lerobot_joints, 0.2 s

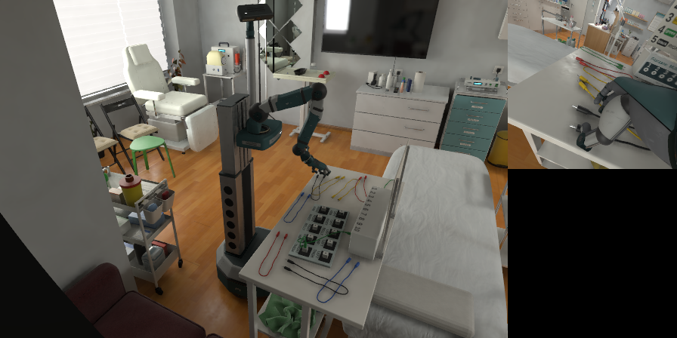R joints -17 62 137 -64 33, 414 142 876, 9 37 -93, 99 -15 3, 29, tips 16 16 109, 16 75 108, 6 44 75. Torso joints 798. Base. Camera 770 -1611 1915, -37 79 -49, 91 41 -3
{"j1.pos": -17.1, "j2.pos": 62.5, "j3.pos": 137.5, "j4.pos": -63.8, "j5.pos": 33.1, "grip.pos": 30, "thumb_x.pos": 16.1, "thumb_y.pos": 15.5, "thumb_z.pos": 109.1, "index_x.pos": 16.2, "index_y.pos": 75.2, "index_z.pos": 107.8, "middle_x.pos": 6.3, "middle_y.pos": 43.5, "middle_z.pos": 74.6, "t1.pos": 798.3, "forward.pos": 0.0, "left.pos": 0.0, "turn_left.pos": 0.0}

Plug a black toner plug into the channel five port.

{"j1.pos": -16.4, "j2.pos": 65.9, "j3.pos": 137.2, "j4.pos": -69.0, "j5.pos": 41.3, "grip.pos": 15, "thumb_x.pos": 17.1, "thumb_y.pos": 25.5, "thumb_z.pos": 106.1, "index_x.pos": 17.2, "index_y.pos": 64.2, "index_z.pos": 107.8, "middle_x.pos": 6.3, "middle_y.pos": 43.2, "middle_z.pos": 75.3, "t1.pos": 798.4, "forward.pos": 0.0, "left.pos": 0.0, "turn_left.pos": 0.0}
